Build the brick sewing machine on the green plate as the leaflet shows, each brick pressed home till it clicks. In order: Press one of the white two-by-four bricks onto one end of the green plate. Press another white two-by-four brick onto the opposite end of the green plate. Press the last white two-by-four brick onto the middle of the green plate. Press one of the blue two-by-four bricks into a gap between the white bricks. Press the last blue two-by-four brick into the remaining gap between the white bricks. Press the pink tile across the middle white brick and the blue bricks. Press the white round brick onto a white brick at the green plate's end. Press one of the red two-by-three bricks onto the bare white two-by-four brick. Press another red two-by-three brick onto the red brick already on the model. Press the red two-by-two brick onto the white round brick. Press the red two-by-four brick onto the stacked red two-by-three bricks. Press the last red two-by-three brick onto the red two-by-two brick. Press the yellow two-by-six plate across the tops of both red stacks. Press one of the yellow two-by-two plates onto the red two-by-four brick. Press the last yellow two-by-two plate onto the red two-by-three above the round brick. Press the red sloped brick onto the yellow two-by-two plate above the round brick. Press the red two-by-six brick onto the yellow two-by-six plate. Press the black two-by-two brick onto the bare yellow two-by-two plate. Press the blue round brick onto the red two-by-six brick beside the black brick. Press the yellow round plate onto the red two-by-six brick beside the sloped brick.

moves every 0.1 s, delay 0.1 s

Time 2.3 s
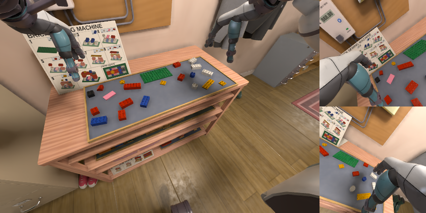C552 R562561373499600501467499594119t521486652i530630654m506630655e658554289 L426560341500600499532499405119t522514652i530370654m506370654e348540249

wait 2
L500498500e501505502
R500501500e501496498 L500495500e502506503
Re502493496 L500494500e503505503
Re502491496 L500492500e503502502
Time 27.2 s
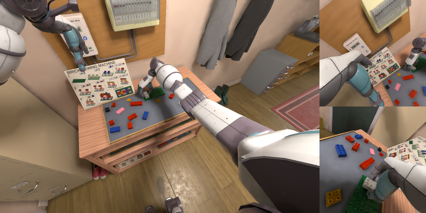C552 R471675421500600499409500460030t522532653i534582655m509583654e542611338 L418567364500600499532499405119t522514652i530370654m506370654e355570270

Rt500501500i500499500m500499500
Rt501513497i499493498m500495498
Rt502526492i498487496m499489495
Rt504536487i497482494m499484493
Rt504534487
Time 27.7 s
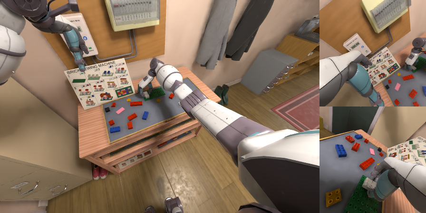C552 R471675421500600499409500460026t521535653i534581655m509581654e542611338 L418567364500600499532499405119t522514652i530370654m506370654e355570270

R500498500t504534488i498481494m499483494
R500496500
hold
R500498499
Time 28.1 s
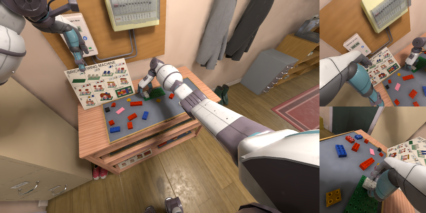C552 R471674421500600499409500460025t521535653i534580655m509581654e542611338 L418567364500600499532499405119t522514652i530370654m506370654e355570270

R499500499
R499500500
hold
hold
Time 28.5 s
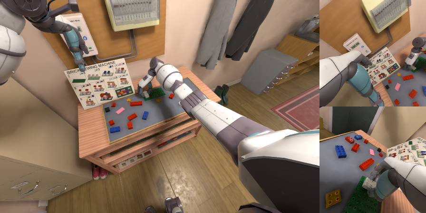C552 R471674421500600499409500460025t521535653i534580655m509581654e542611338 L418567364500600499532499405119t522514652i530370654m506370654e355570270

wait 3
R500499500
hold
hold
R501500500
hold
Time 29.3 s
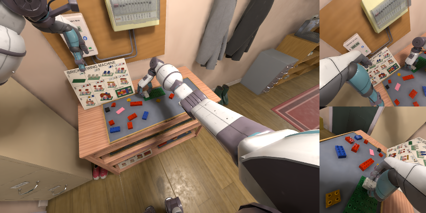C552 R471674421500600499409500460025t521535653i534580655m509581654e542611338 L418567364500600499532499405119t522514652i530370654m506370654e355570270

hold
R500501501500500501500
R501502501499501501500
R501503501
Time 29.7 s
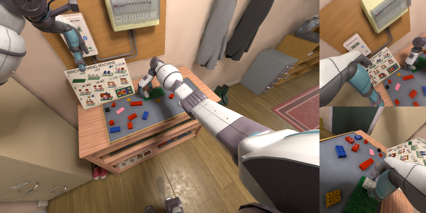C552 R471674421500600499408499460025t521535653i534580655m509581654e542611338 L418567364500600499532499405119t522514652i530370654m506370654e355570270

R500503500
R500503500
R500503500
R500502500
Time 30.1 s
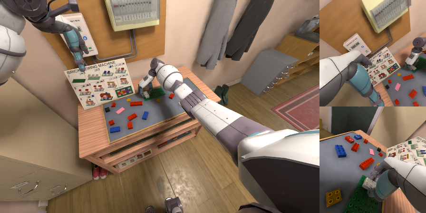C551 R471675421499600498408499460025t521535653i534580655m509581654e541611338 L418567364500600499532499405119t522514652i530370654m506370654e355570270

R499503500
R499504500
R500506499
R500510500
R501516500
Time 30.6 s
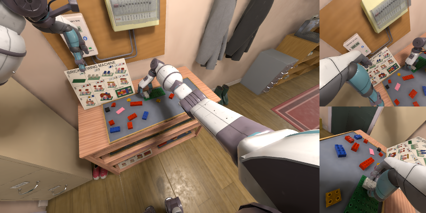C551 R471676422499600499408499460025t521535653i534580655m509580654e541611338 L418567365500600499532499405119t522514652i530370654m506370654e355570270

R501520500
R501523500
R501523500
R501523500
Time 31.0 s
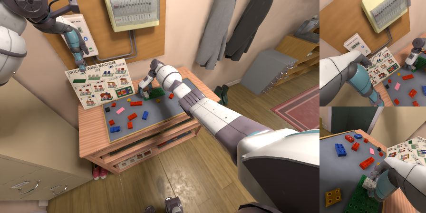C551 R470677423499600499408499460025t521534653i534580654m509580654e539610340 L418567365500600499532499405119t522514652i530370654m506370654e355570272

hold
hold
R501512500t503527491i498487496m499488495
R501503500t501509498i499495499m500496499
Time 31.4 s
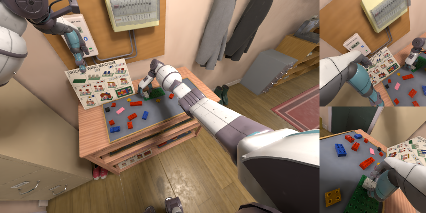C551 R470676423500600499408499460025t521534653i534579654m509580654e540610340 L418567365500600499532499405119t522514652i530370654m506370654e355570271

R501501500t501500500i500501500m501500500
R501500500t500499500m500501500
Ri500501500
R501498500t500499500i500501500m499501500
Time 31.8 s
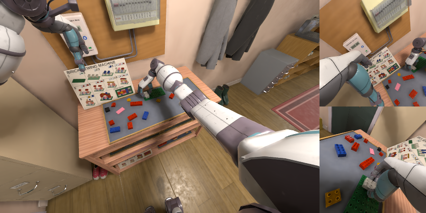C552 R471676421500600498408499460029t521532653i534581655m509582654e541611337 L418566364500600499532499405119t522514652i530370654m506370654e355569270

R500488500t500498500i500503500m500503500
R499478500t500495500i500506500m500506500e508497502
R494480498t500496500i500505500e505497502
R489490496500500500500t500498500
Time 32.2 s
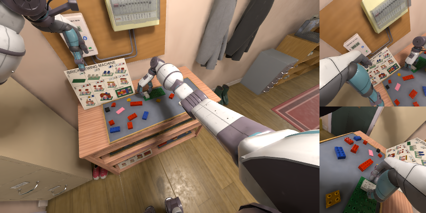C552 R470669421500600499408499460039t521528653i534587655m509587654e543610338 L418566364500600499532499405119t522514652i530370654m506370654e355569270

R482499494t500501500
R480503495501500499500
R487508497
R495510498
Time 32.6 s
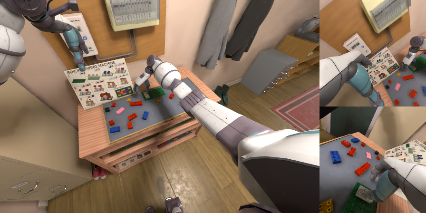C552 R464669419500600500408500460039t521528653i534587655m509588654e540610338 L418566364500600499532499405119t522514652i530370654m506370654e355570270

R501509500
R501508500
R501511500
R500515499
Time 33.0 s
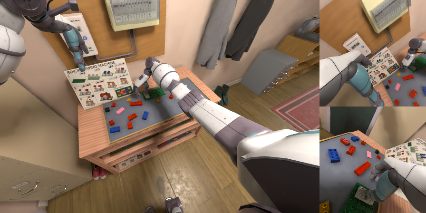C552 R463672419500600500408500460039t521528653i534587655m509588654e538611338 L418566364500600499532499405119t522514652i530370654m506370654e355570270

R500519499
R500524499
R501524500
R501524499
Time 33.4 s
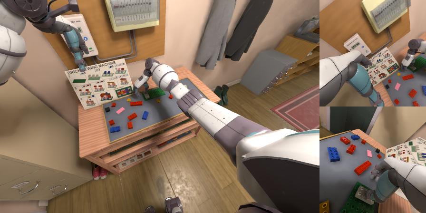C551 R463673421502600502408503461039t522528653i534587655m509588654e537610340 L418567365500600499532500405119t522514652i530370654m506370654e355570272

hold
hold
R501511500t499501502
R502498500t499497502i499503500m501503500
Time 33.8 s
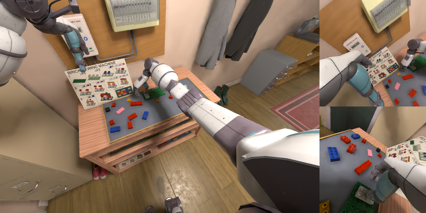C551 R463673421504600502408505461039t521528652i534587655m509588654e537611339 L418567365500600499532499405119t522514652i530370654m506370654e355570271

R504487501t500493501i499507500m501507500
R508477502498501504500t501488500i500510500m500509500
R525476502499506503500t501485500i500511500m500510500
R542483502500512502500t501489499i500511500m500511500
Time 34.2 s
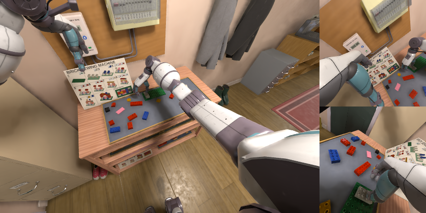C552 R466666419501600500408501462056t521519654i534596655m509596655e545612336 L418566364500600499532499405119t522514652i530370654m506370654e356569269

R553494504499515501500
R553499506499515501500
R553502507499515500500t500499500
R553503505499515500500i500501500
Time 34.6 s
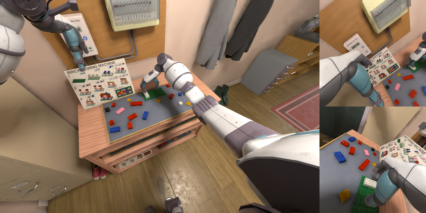C552 R490663422500600500401500485074t522511653i533605655m509605654e563619331 L418566364500600499532499405119t522514652i530370654m506370654e355570270

R553501505500515500500
R553502505500515500500
R553502505500515500500
R553502505500516500500
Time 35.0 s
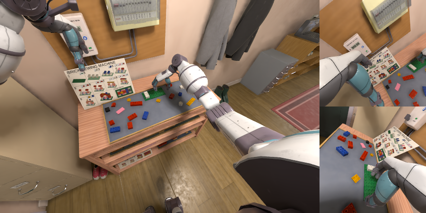C551 R510663424500600500400500505075t521510653i533605655m509605654e580623325 L418566364500600499532499405119t522514652i530370654m506370654e355570270

R552502506500515499500
R552502506500515499500
R552501505500515500500
R552501505500515500500
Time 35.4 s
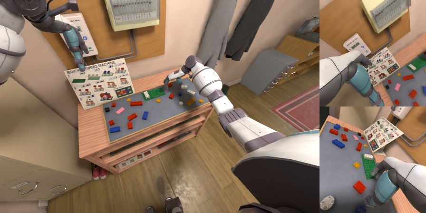C552 R535663427500600500405500530075t521510653i533605655m509605654e594624317 L418567364500600499532499405119t522514652i530370654m506370654e355570270

R553502506500515500500
R552503505500515500500
R552506505500515500500
R549509505500514499500
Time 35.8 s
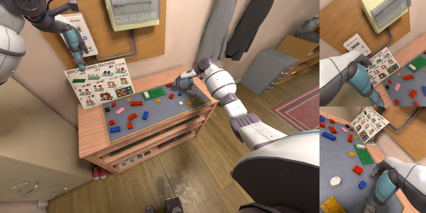C552 R557664429499600500414499551075t521510653i533605655m509605654e605624311 L418567364500600499532499405119t522514652i530370654m506370654e355570270

R535515504500510499500
R520518502500506500500
R508513501
hold
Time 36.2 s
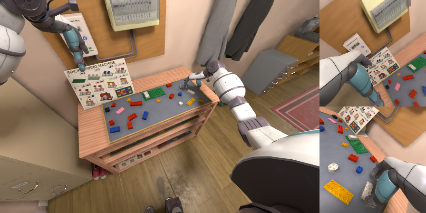C552 R568670430499600499420499560075t521510653i533605655m509605654e608625308 L418567364500600499532499405119t522514652i530370654m506370654e355570270

hold
R499501499500500499500
hold
hold
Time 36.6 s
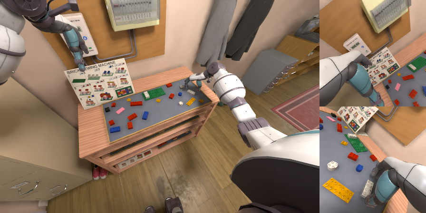C551 R568670430500600500420500560075t521510653i533605655m509605654e608625308 L418567364500600499532499405119t522514652i530370654m506370654e355570270

R500506500
R501512500
R500516500
R500515500t500502500i500498500m500498500
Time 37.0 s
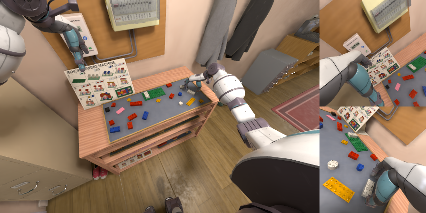C552 R568673430500600500420500560075t521510653i533605655m509605654e607626307 L418567364500600499532499405119t522514652i530370654m506370654e355570270

R500512500t500504500i500499500
R501507500t500512500i500495500m500495500
R500503500t500502500i500499500m500499500
Rt500498500
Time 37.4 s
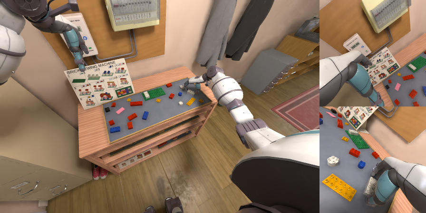C552 R568677430500600500420500560064t521518653i533602655m509602655e606626307 L418567364500600499532499405119t522514652i530370654m506370654e355570270

Rt500499500i500499500m500498500
Rt500504500i500495500m500495500
hold
Rt500504500i500495500m500495500
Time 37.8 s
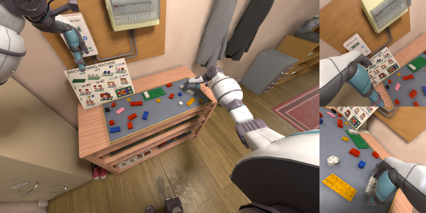C552 R568677430500600500420500560062t521517653i533600655m509599655e606626307 L418567364500600499532499405119t522514652i530370654m506370654e355570270

Rt500505500i500498500m500497500
Rt501519497i499491499m499491498
Rt502533493i499485498m499485496
Rt503536491i499483497m499483495
R500499500t503537491i499480497m500480495
R497490500500501500500
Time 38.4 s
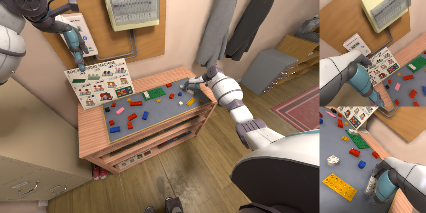C552 R568677430500600500420500560057t522520653i534598655m509598655e606626307 L418567364500600499532499405119t522514652i530370654m506370654e355570270

R491480501500502500500
R477477502500505500500
R462481502500508500500
R451488502500510500500
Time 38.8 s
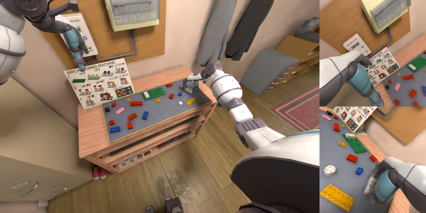C551 R556668431500600499426500567057t522520653i534597655m510597655e604627308 L418567364500600499532499405119t522514652i530370654m506370654e355570270

R448492503500511500500
R448495503500511500500
R449497503500511500500
R449498503500511500500
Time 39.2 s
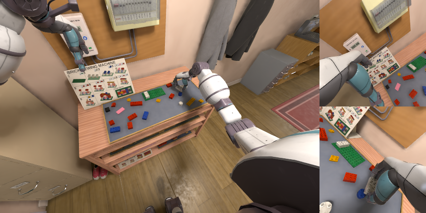C552 R537666432500600499436501577057t522520653i534597655m510597655e593631310 L418567364500600499532499405119t522514652i530370654m506370654e355570270

R449498503501510500500
R449498503501510500500
R449501502500511500500
R450503503500511500500
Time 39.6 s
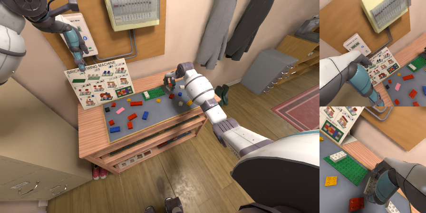C552 R512666434500600499451501587057t522520653i534597655m510597655e578635313 L418567364500600499532499405119t522514652i530370654m506370654e355570270

R453507503501510500500
R466513502501507500500
R482516501
R494512500
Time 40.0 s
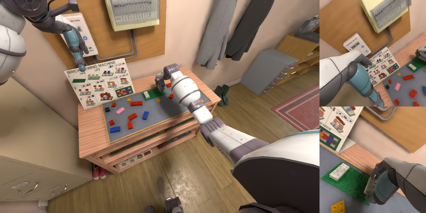C552 R500671435500600499459501591057t522520653i534597655m510597655e567637314 L418567364500600499532499405119t522514652i530370654m506370654e356570270

hold
hold
hold
R503504500
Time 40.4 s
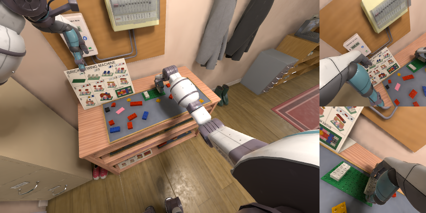C551 R500672435500600499459500591057t522520653i534597655m510597655e566637313 L418567364500600499532499405119t522514652i530370654m506370654e355570270

R505507500
R504507499
R501504500
R500503500
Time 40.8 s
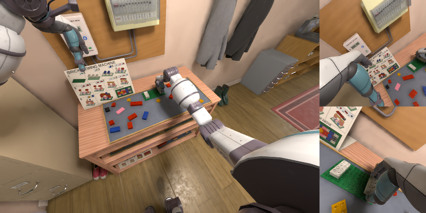C552 R501675435500600499459501591057t522520653i534597655m510597655e567637313 L418567364500600499532499405119t522514652i530370654m506370654e355570270

R500503500
R500502500
R500503500
R499504500
R499506500
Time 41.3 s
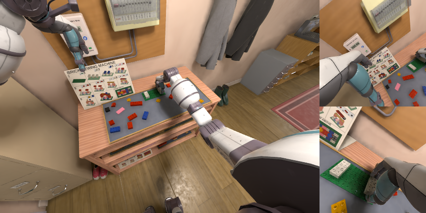C551 R501675435500600500459500591057t521520653i534597655m510597654e567638313 L418567364500600499532499405119t522514652i530370654m506370654e355570270

R499511500
R500516500
R500521500
R500525500
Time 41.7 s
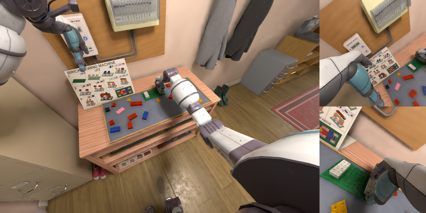C551 R501676436499600500459499591057t521519653i534596655m510596654e566638314 L418567365500600499532499405119t522514652i530370654m506370654e355570271

R500526499
hold
hold
hold
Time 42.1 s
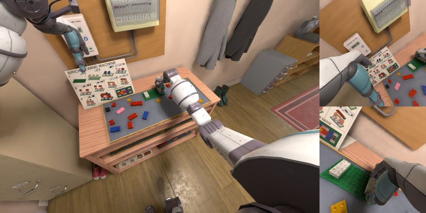C551 R501676437499600501459499591057t521518653i534596654m510596653e566638314 L418567365500600499532499405119t522514652i530370654m506370654e355570271

R501513499
R500504499
R499503500
R498503501499501500500
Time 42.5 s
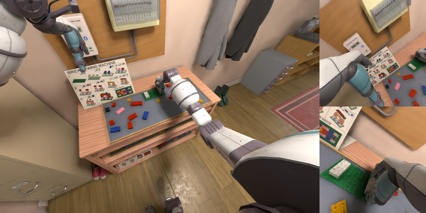C551 R501675435500600500459500591057t521518653i534596654m510596654e567638312 L418567364500600499532499405119t522514652i530370654m506370654e355570270

hold
R498504500
R499504500
R500507500
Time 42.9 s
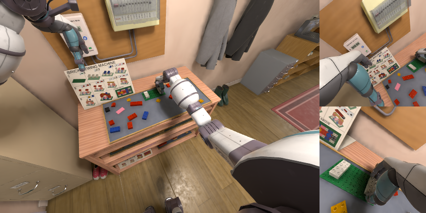C551 R501676435500600500460500592057t521518653i534596655m510596654e566638313 L418566364500600499532499405119t522514652i530370654m506370654e355570270

R500512500
R500517499
R500522499
R500524499
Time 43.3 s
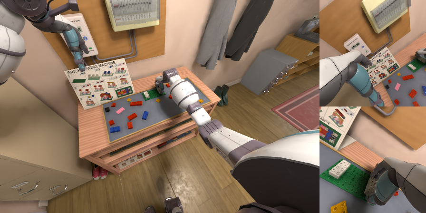C551 R500677436499600500460499592057t521518653i534596655m510596654e565638313 L418566365500600499532499405119t522514652i530370654m506370654e355570271

R501525499
hold
hold
hold
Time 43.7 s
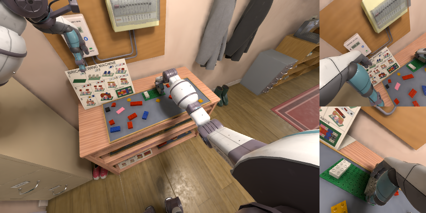C551 R500677437500600500460500592057t520518653i534595654m510596654e565638314 L418567365500600499532499405119t522514652i530370654m506370654e355570271

R501525500498499502500
R502526500498500504500
R501526500498500501500
R500526499499499496500
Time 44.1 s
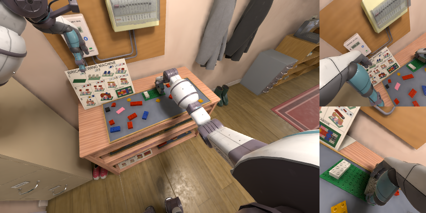C551 R500677437498600498460500592057t520518653i534595654m510595653e565637315 L418567365500600499532499405119t522514652i530370654m506370654e355570272

R500526499501499495500
R500526498502500496500
R501526498501500499500
R502526499500500503500
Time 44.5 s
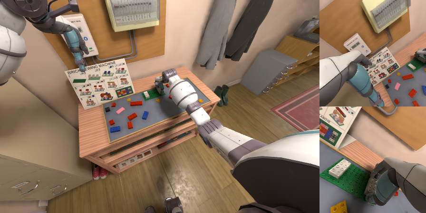C551 R500677437502600502460499592057t520518653i534595654m509595654e565638314 L418567365500600499532499405119t522514652i530370654m506370654e355570272

R502526500499499503500
R502526500498499501500
hold
hold
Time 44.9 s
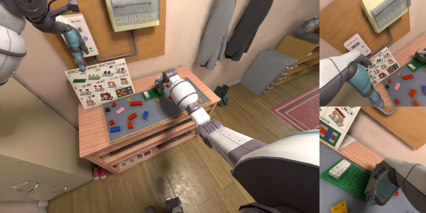C551 R500677437500600500460500592057t520518653i534595654m510595653e565638315 L418566365500600499532500405119t522514652i530370654m506370654e355570271

R501513499t503530495i499487498m499487497
R501503499t501510499i500496499m500496499
R501501499t500499500i500499500m500499500
R501500499t500499500i499500500m501500500 L500499501
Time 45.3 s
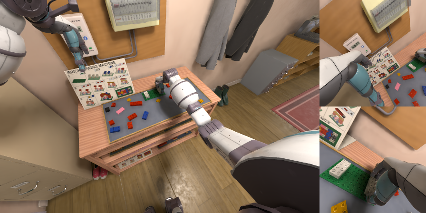C552 R501676434500600500460500591059t521516653i534596654m510596653e566638312 L418566364500600499532499405119t522514652i530370654m506370654e355569269

Ri500501500m500501500
R501498499t499500500i500501500
R501491500t500498500i500503500m500503500
R505483501t501507500i500498500m499499500
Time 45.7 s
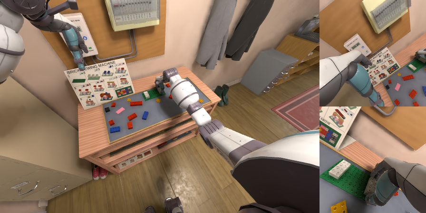C551 R501675435500600500460500591063t520514653i534597654m510597654e566637313 L418566364500600499532500405119t522514652i530370654m506370654e355569270

R520481505499503500500t502522498i499490499m499492499
R536485508499505500500t503535494i499483498m499485497
R546490511500506500500t500498500i500501500m500501501
R548494512500506500500t499489502i501503501m500503502
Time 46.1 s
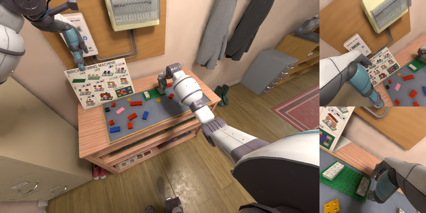C551 R514666439499600500465500594028t523539650i533586653m509588652e573635314 L418566364500600499532499405119t522514652i530370654m506370654e355569270

R548498512500507500500t499488503i501503501m500502502
R547499512500507500500t500509499i500494500m500494499
R548500512499507499500t500501500i500500501m500499500
R548500512500506499500t500501500i499500500m500500501
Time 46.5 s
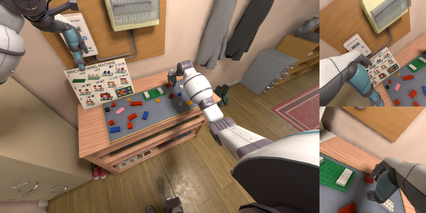C552 R532664443499600500473500596037t522531652i534588654m509589654e581633314 L418566364500600499532499405119t522514652i530370654m506370654e355569270

R547503512500506500500t500495501i500501500m500501501
R544508510500506500500
R532513508500505499500
R518517504t500499500
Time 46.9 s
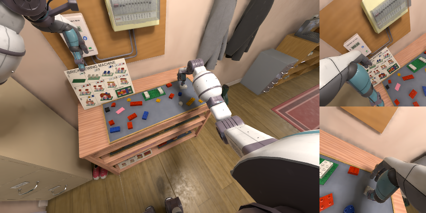C552 R551666448499600500482500598042t521527653i534589654m509590655e587631314 L418566364500600499532499405119t522514652i530370654m506370654e355570270

R507512501
R502505500
hold
hold
